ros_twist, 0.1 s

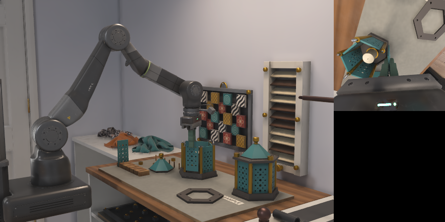R 605 -134 980, 0 0 -100, -83 -56 0, 3. Base. Camera -364 -1486 1325, 53 84 -12, 85 -53 -1

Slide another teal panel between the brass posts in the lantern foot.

twist: {linear: {x: 0.014, y: 0.011, z: -0.009}, angular: {x: 0.00, y: 0.00, z: 0.00}}
gripper: {position: 0.000}
cmd_vel: {linear: {x: 0.000, y: 0.000}, angular: {z: 0.00}}
